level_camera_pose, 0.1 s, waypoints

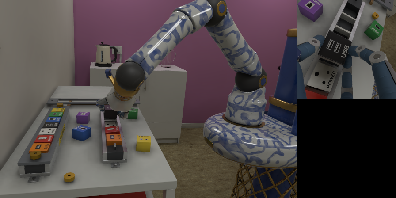R -95 267 773, -22 62 75, 97 8 21, 32, tips 0 -49 148, 9 6 147, -9 7 147. Base. Camera 1214, 2 28 96, 100 -6 0
R476567443478562575597508521032t500500500i500500500m500500500 B500500500

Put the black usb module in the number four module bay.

R477571443478562575597509522017t500509499i498494498m503494498
